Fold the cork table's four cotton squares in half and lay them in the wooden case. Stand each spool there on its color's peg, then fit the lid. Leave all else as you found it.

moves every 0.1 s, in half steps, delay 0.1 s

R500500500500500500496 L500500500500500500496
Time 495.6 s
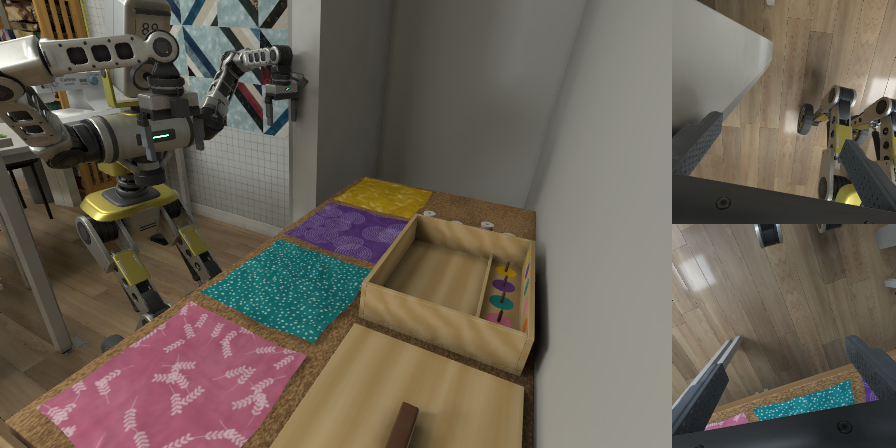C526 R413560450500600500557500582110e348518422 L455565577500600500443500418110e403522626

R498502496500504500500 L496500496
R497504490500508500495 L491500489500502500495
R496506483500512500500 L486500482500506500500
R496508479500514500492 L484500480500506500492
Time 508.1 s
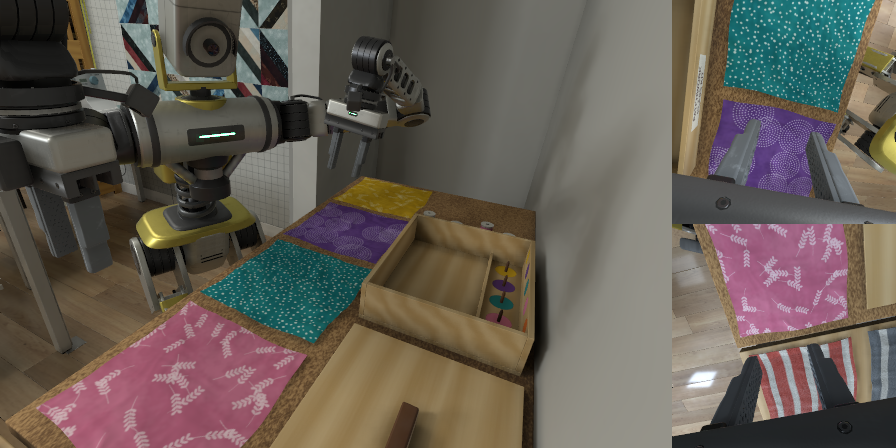C526 R441550325500600500590500456044e374504350 L506558425483599495411487544044e549533486

L492500485506502481500e492466461
L495498489504500484500e491472469
L497498492501500488500e493480477
L498498496501502492500e495486487
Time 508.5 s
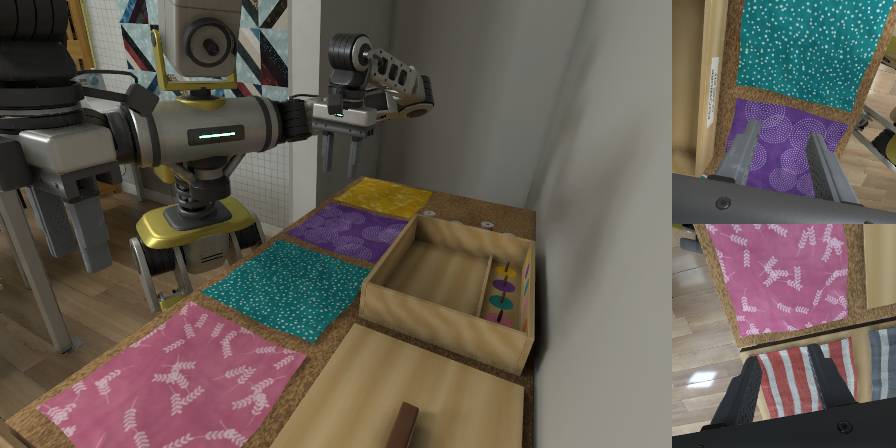C526 R441550325500600500590500456044e374504350 L504558422497600499411498545044e548526477

L498500498
L500500500500500498500
L500500500
hold
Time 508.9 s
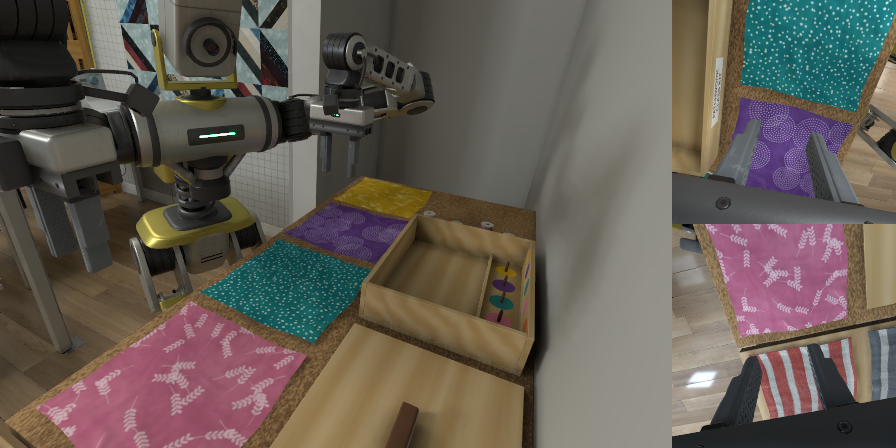C526 R441550325500600500590500456044e374504350 L504558422500600500411500546044e547524475

hold
R500506498 L489500487
R500512496 L479502471
R499520494 L469504456
R499524492 L464506448
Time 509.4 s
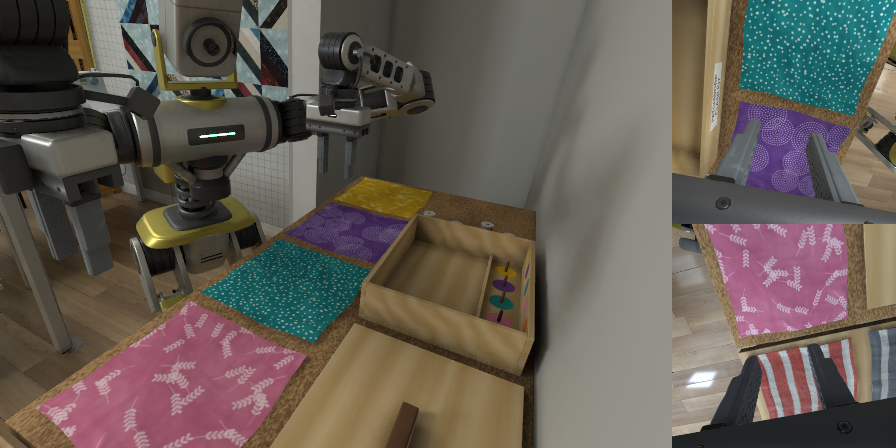C526 R441551324500600500590500456044e374505350 L502558419500600500411500546044e547523471

R499530492 L457510439
R499536492 L452516430
R499540490500502500500 L446522423
R499544490 L446528423e461496421
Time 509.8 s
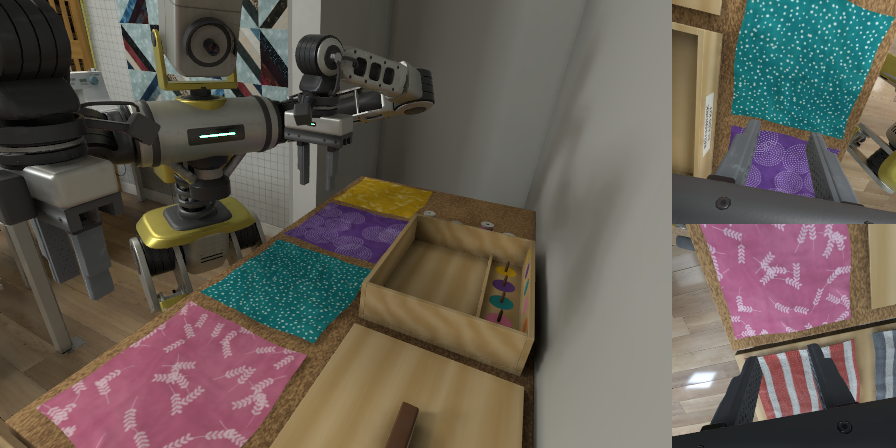C526 R440558323500600500590500456044e373507349 L493560406500600500411500546044e542521455

R499546490e496530485 L446532425e458500425
R499548492 L448534426e456506429
R499550492 L450536428e453512432
R499550492 L452538430e453516438
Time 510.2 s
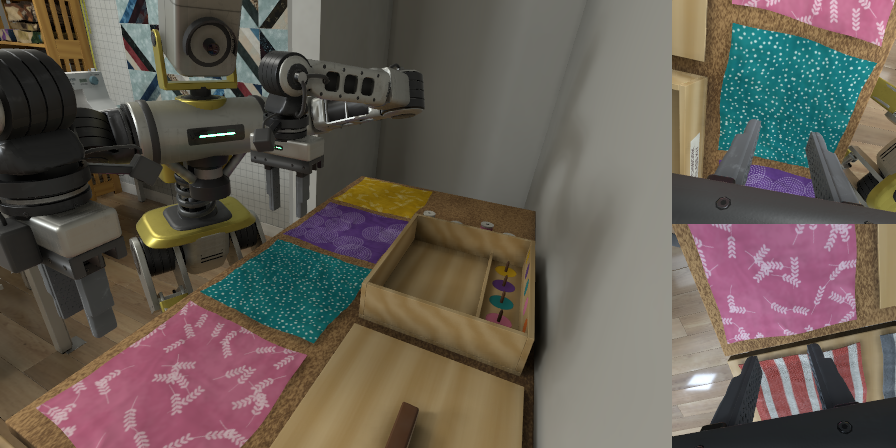C526 R440568320500600500589500455044e373513346 L481567389500600501411500546044e533521438

R499550494 L453544432e452520442
R501554494 L455550434e450522446
R501554494 L460556441
R500552496 L464560448
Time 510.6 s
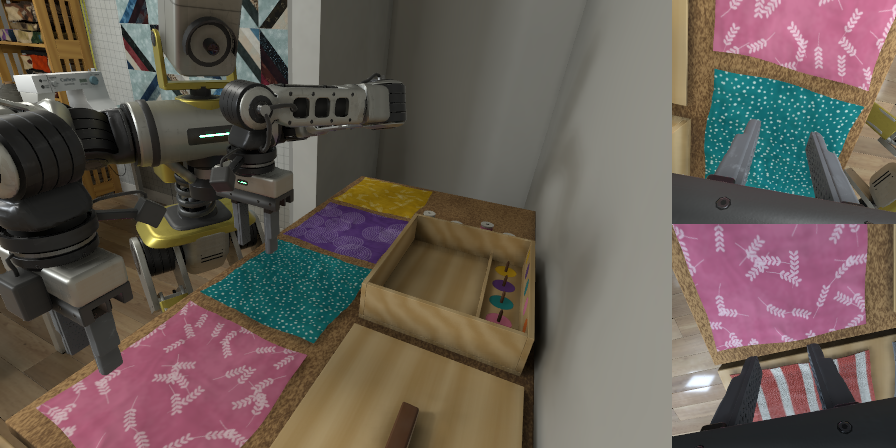C526 R440579319500600500589500455044e373517344 L471576374500600500411500545044e522525425

R500546496e497532490 L469556454
R500540496 L476550463
R500534498 L481542470
R500524500 L486532478
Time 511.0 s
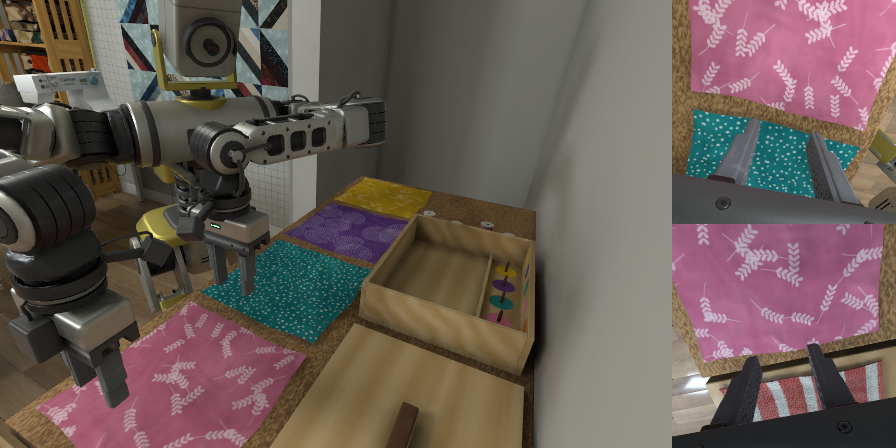C526 R440589318500600500589500455044e373522342 L464588364500600500411500546044e513532417

R498514500 L491518489
hold
L500500500
hold
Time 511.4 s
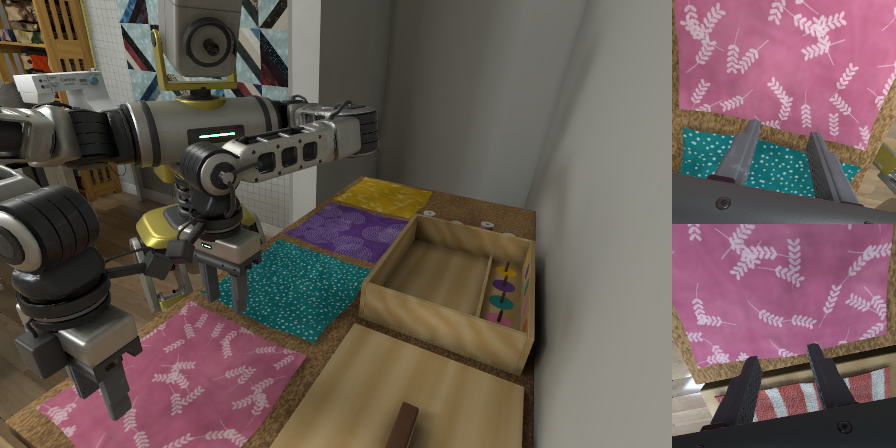C526 R440593318500600500589500455044e374524342 L462593361500600500411500545044e510535415

L500500500
R500510498 L502510500
R500522498 L502522498
R500534498 L502534498
R500540498 L500542498
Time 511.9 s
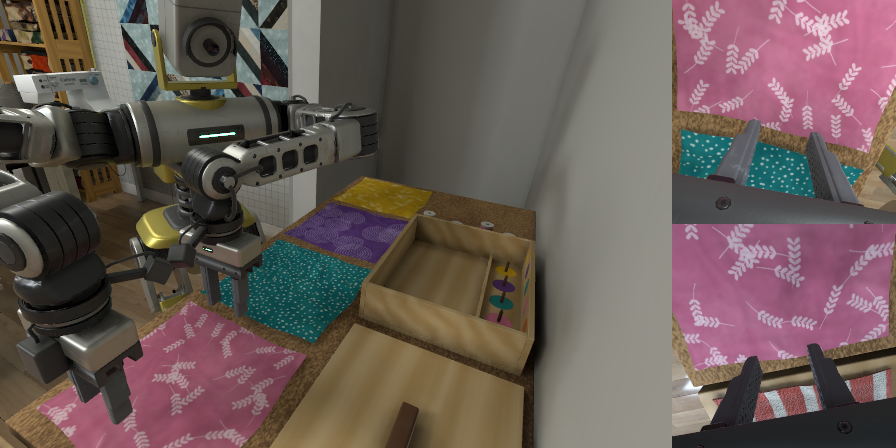C526 R440595318500600500589500455044e374525341 L462595361500600500411500545044e510536415

R500546498 L500546498
R500544498 L502544498e498518498
R500536498 L502536498e500512500
R500526498500502498500 L502526498
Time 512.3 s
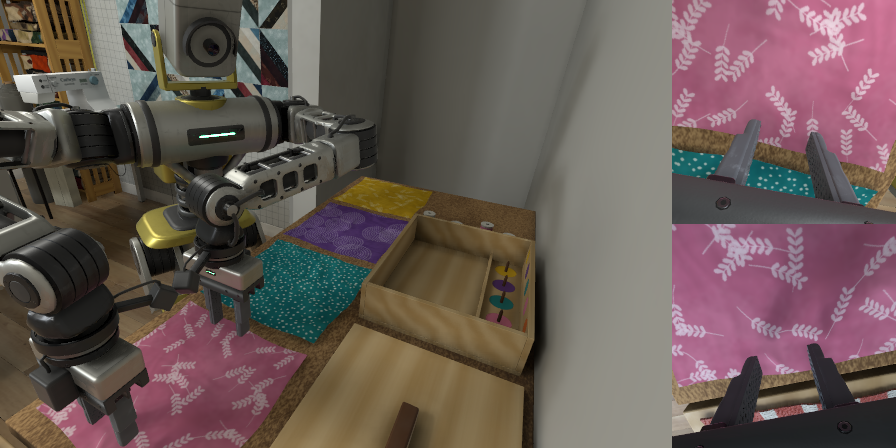C526 R440604317500600500589500455044e375528340 L463604361500600500411500546044e510541414

R500514498 L500514500
R500506500 L500506500
hold
hold
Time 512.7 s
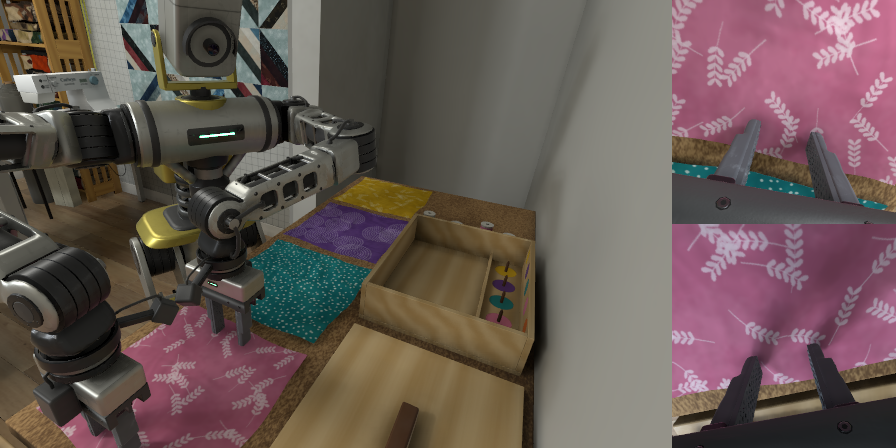C526 R440608317501600500589500454044e376530340 L463608361500600500411500546044e510542414

hold
R500502500 L500502500
R500506500 L500504500
R500508500 L500506500
R500506500 L500506500
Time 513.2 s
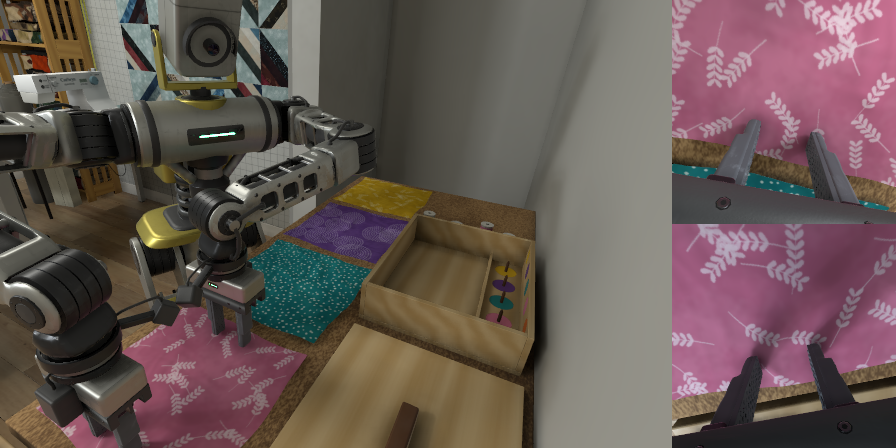C526 R440609317501600500589500454044e376530340 L463609361500600500411500546044e510543414

R500506500 L500506500
R500508500 L500504500
R500508500 L500502500
R500508500 L500504500
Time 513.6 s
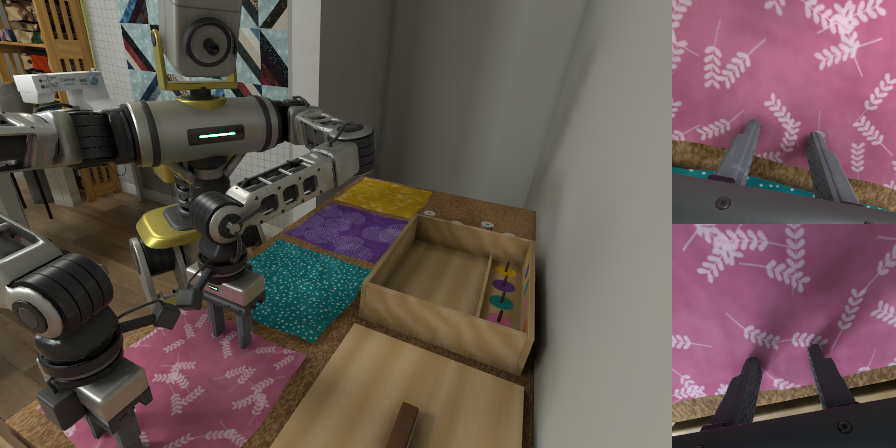C526 R440610317501600500589500454044e376531340 L463610361500600500411500545044e510543414

L500506500
L500508500
hold
R500508500500500500500
L500506500
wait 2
R500506500
hold
R500506500500500500494 L500506500500500500494
hold
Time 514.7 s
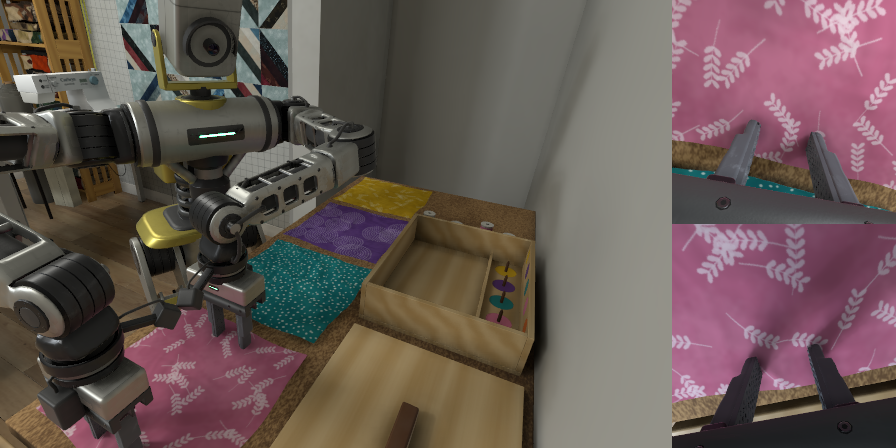C526 R440610317500600500589500454044e376531340 L463610361500600500411500545044e510544414

hold
R500508500
R500508500500500500494 L500506500500500500494
hold
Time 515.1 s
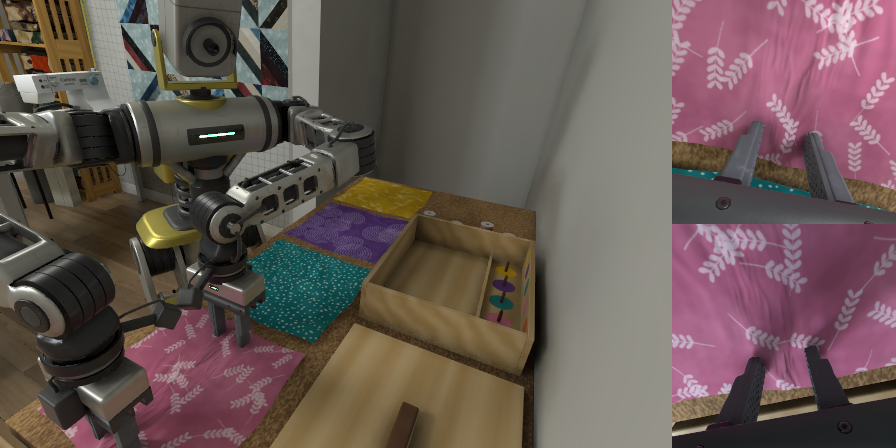C526 R440610317500600500589500454032e376531340 L463610361500600500411500545032e510544414

R500506500
L502504500
R500506500500500500495 L502504500502500500495
hold
